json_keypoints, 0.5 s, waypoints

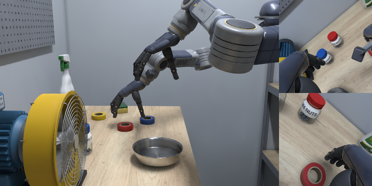R 621 -134 59, -1 0 -100, 100 1 -1, 92, tips 15 -7 125, 21 100 126, 4 100 125, -13 101 122, -27 97 106. L 513 39 238, 0 0 -100, -100 0 0, 96, tips 15 12 123, 21 -106 124, 4 -106 125, -13 -107 122, -28 -104 102. Camera 511 935 396, 6 -97 -23, -100 -6 -1
{"right": {"points": [621.6, -134.7, 178.8, 564.7, -134.6, 59.3, 676.8, -134.0, 58.4], "thumb": [15.3, -7.0, 124.6], "index": [21.5, 100.0, 125.5], "middle": [4.0, 100.2, 125.4], "ring": [-12.7, 100.9, 121.8], "little": [-27.3, 97.0, 106.0]}, "left": {"points": [513.0, 38.7, 357.6, 454.6, 39.0, 237.8, 570.6, 39.0, 237.4], "thumb": [15.1, 12.0, 123.1], "index": [21.1, -105.7, 124.2], "middle": [4.0, -106.2, 125.3], "ring": [-12.5, -106.9, 121.5], "little": [-28.1, -104.4, 102.2]}}

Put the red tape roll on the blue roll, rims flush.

{"right": {"points": [631.8, -123.9, 164.1, 575.5, -123.5, 44.2, 687.9, -123.0, 44.1], "thumb": [14.5, -7.5, 124.4], "index": [21.4, 100.0, 125.5], "middle": [4.1, 100.4, 125.4], "ring": [-12.6, 100.2, 121.6], "little": [-28.1, 100.3, 104.2]}, "left": {"points": [512.0, 38.2, 357.8, 453.8, 38.4, 237.9, 569.8, 38.4, 237.7]}}
